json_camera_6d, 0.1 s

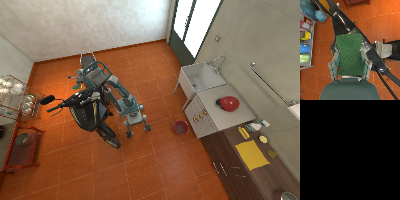R -872 -160 1265, -54 71 45, -35 -67 65, 46. Base. Camera 1493, 0 -47 -88
{"arm": {"position": [-0.872, -0.160, 1.265], "rotation": [-0.769, -0.191, -0.611, -0.350, -0.674, 0.651], "gripper": 0.046}, "base": [0.000, 0.000, 0.000]}

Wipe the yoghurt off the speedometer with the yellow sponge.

{"arm": {"position": [-0.908, -0.162, 1.286], "rotation": [-0.806, -0.287, -0.518, -0.247, -0.632, 0.734], "gripper": 0.045}, "base": [0.000, 0.000, 0.000]}
